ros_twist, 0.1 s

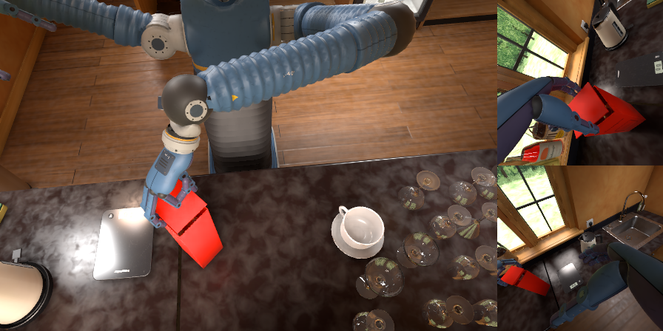R 490 -407 530, 42 61 -67, 63 -73 -26, 116, tips 15 -27 139, 23 111 142, 6 111 142, -11 111 137. L 760 -125 338, 6 11 -99, -70 71 4, 81, tips 15 -12 148, 27 -108 141, 7 -109 148, -9 -24 71. Camera 1055 21 956, -50 0 -87, 8 100 -4

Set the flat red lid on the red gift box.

right_twist: {linear: {x: 0.003, y: 0.000, z: -0.001}, angular: {x: 0.00, y: 0.00, z: 0.00}}
right_gripper: {position: 0.116}
right_thumb: {thumb_x: 0.000, thumb_y: 0.000, thumb_z: 0.000}
right_index: {index_x: 0.000, index_y: 0.000, index_z: 0.000}
right_middle: {middle_x: 0.000, middle_y: 0.000, middle_z: 0.000}
right_ring: {ring_x: 0.000, ring_y: 0.000, ring_z: 0.000}
left_twist: {linear: {x: 0.011, y: -0.001, z: -0.020}, angular: {x: -0.02, y: -0.08, z: 0.00}}
left_gripper: {position: 0.067}
left_thumb: {thumb_x: 0.000, thumb_y: 0.000, thumb_z: 0.000}
left_index: {index_x: 0.000, index_y: 0.000, index_z: 0.000}
left_middle: {middle_x: 0.000, middle_y: 0.000, middle_z: 0.000}
left_ring: {ring_x: 0.000, ring_y: 0.000, ring_z: 0.000}
